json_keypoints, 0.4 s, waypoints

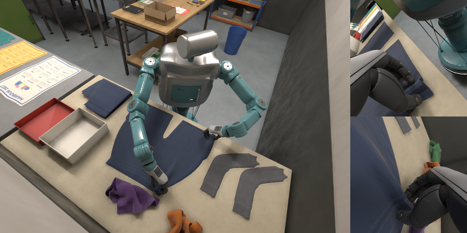R 787 -170 816, 31 -15 -94, 53 84 5, 27, tips 14 28 123, 21 69 125, 4 71 125. L 489 151 815, 0 0 -100, 53 85 0, 28, tips 15 -26 124, 21 -67 124, 4 -70 124. Base. Camera 1010 -151 1684, -61 7 -79, 2 100 7
{"right": {"points": [749.1, -152.4, 928.9, 774.0, -190.2, 815.2, 799.4, -150.1, 817.4], "thumb": [14.5, 27.6, 123.5], "index": [21.0, 68.8, 125.0], "middle": [4.3, 71.5, 125.2]}, "left": {"points": [488.6, 151.4, 934.9, 501.2, 171.2, 814.9, 476.1, 130.5, 815.0], "thumb": [15.5, -25.7, 123.6], "index": [20.7, -66.6, 124.4], "middle": [4.1, -70.4, 124.3]}, "base": [0.0, 0.0, 0.000]}

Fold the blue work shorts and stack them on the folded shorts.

{"right": {"points": [747.6, -155.8, 923.9, 770.3, -197.9, 810.4, 799.4, -151.2, 812.3], "thumb": [15.6, 22.7, 125.2], "index": [20.9, 69.6, 125.5], "middle": [4.3, 68.0, 125.3]}, "left": {"points": [486.0, 146.5, 931.4, 499.0, 167.6, 811.4, 472.7, 125.1, 811.5], "thumb": [15.1, -26.9, 124.2], "index": [21.5, -70.5, 125.7], "middle": [4.1, -70.4, 126.3]}}
